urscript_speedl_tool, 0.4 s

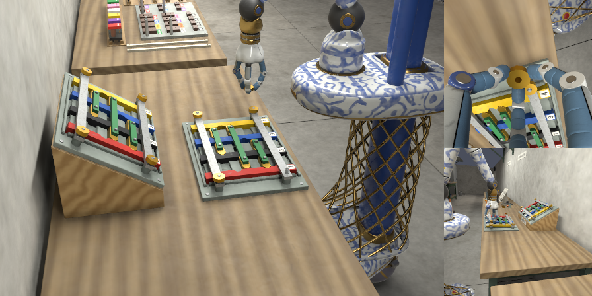R 84 684 1551, 0 100 1, 78 1 -62, 23, tips 0 -19 146, 17 10 146, -16 9 146. Base. Camera 784, 0 51 86, 100 0 0

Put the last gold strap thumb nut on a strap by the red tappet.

speedl(in_tool([-0.155, 0.181, 0.001, 0.01, 0.00, -0.68]), a=5)
rq_move(241)
set_thumb([0.000, 0.000, 0.000])
set_index([0.000, 0.000, 0.000])
set_middle([0.000, 0.000, 0.000])
set_base([0.000, 0.000, 0.000])
